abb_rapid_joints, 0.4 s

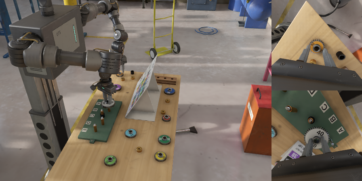R joints 82 -15 -116 107 -69 -14 143, 304 45 96, 0 0 -100, -92 38 0, 26. L joints 65 85 -122 121 -38 -28 59, 208 497 35, 0 0 -100, 80 60 0, 43. Torso joints 924. Base. Camera 844 -1042 988, -26 78 -56, 95 30 -2
T_ROB_R: MoveAbsJ [82.0,-14.8,-115.7,107.0,-69.5,-14.3,143.4], vmax, fine, tool0;
T_ROB_R: g_MoveTo 26.4;
T_ROB_L: MoveAbsJ [64.7,85.4,-122.3,120.9,-37.5,-27.6,59.3], vmax, fine, tool0;
T_ROB_L: g_MoveTo 43.3;
Set_torso [924.2];
Set_base [0.0,0.0,0.0];

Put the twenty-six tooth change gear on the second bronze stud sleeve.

T_ROB_R: MoveAbsJ [80.1,-14.8,-117.2,105.0,-68.6,-15.6,141.6], vmax, fine, tool0;
T_ROB_R: g_MoveTo 0.5;
T_ROB_L: MoveAbsJ [63.1,84.0,-122.9,119.3,-34.8,-27.8,58.6], vmax, fine, tool0;
Set_base [0.1,0.0,0.0];
